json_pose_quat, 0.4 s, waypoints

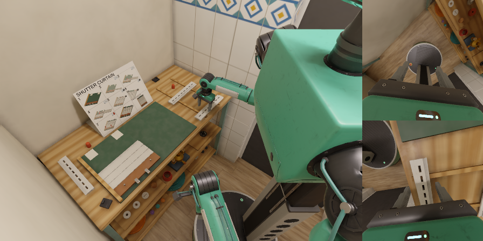R 231 -570 68, -1 0 -100, 78 -63 -1, 67. L 303 81 167, 0 0 -100, 0 -100 0, 74. Base. Camera 377 347 980, 0 -66 -75, -100 0 0
{"right": {"position": [0.231, -0.570, 0.068], "rotation": [0.003, -0.903, -0.430, 0.002], "gripper": 0.067}, "left": {"position": [0.303, 0.081, 0.167], "rotation": [0.002, -1.000, -0.001, -0.002], "gripper": 0.074}, "base": [0.000, 0.000, 0.000]}

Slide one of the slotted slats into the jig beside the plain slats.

{"right": {"position": [0.231, -0.570, 0.022], "rotation": [0.003, -0.903, -0.429, 0.003]}}
